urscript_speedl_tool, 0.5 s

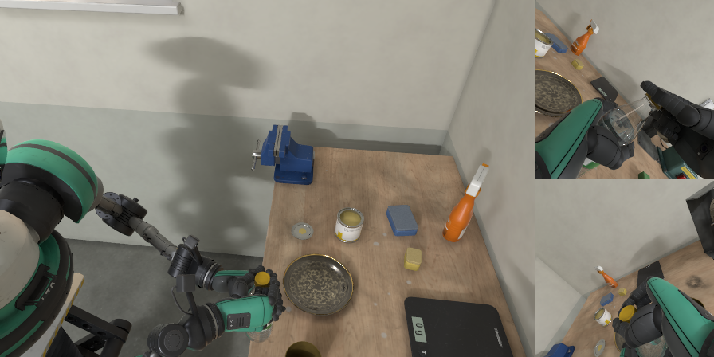R -1 649 439, 29 29 91, 95 -1 -31, 0, tips 20 32 122, 18 48 122, 6 45 59, -9 40 57, -21 40 52. L -9 732 398, 44 8 -90, -90 -3 -44, 25, tips 15 -33 122, 21 -77 124, 4 -68 124, -12 -75 120, -28 -102 104. Camera 888, 0 67 74, 100 0 0

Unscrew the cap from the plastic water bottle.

speedl(in_tool([0.000, -0.015, 0.003, 0.56, -0.01, -0.17]), a=5) # right
rq_move(255) # right
set_thumb([0.002, 0.011, -0.012]) # right
set_index([0.004, -0.010, -0.014]) # right
set_middle([0.000, 0.000, 0.000]) # right
set_ring([-0.002, 0.004, -0.002]) # right
set_little([0.000, 0.000, 0.000]) # right
speedl(in_tool([-0.001, 0.009, -0.004, -0.39, -0.01, 0.03]), a=5) # left
rq_move(232) # left
set_thumb([0.000, 0.000, 0.000]) # left
set_index([0.000, 0.000, 0.000]) # left
set_middle([0.000, 0.000, 0.000]) # left
set_ring([0.000, 0.000, 0.000]) # left
set_little([0.000, 0.000, 0.000]) # left
